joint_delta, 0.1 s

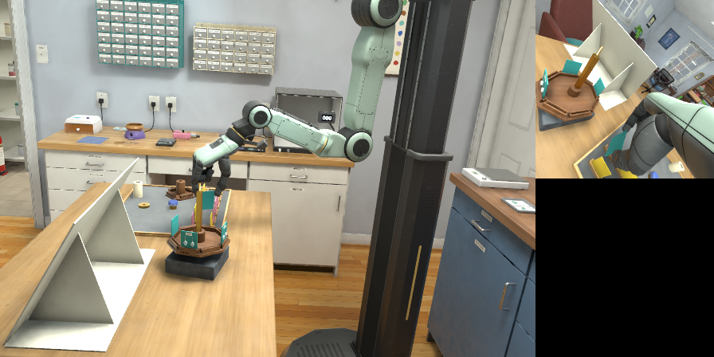R joints -10 -2 115 -3 -72 -5, 558 88 148, 8 -9 -99, 97 22 6, 22, tips 19 27 148, 20 86 150, 8 52 86, -13 49 77. Torso joints 829. Base. Camera 639 1330 601, -19 -93 -31, -98 18 6

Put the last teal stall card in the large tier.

R408513490367477685497t500502500i500498500m500500501r500500500 B500500500
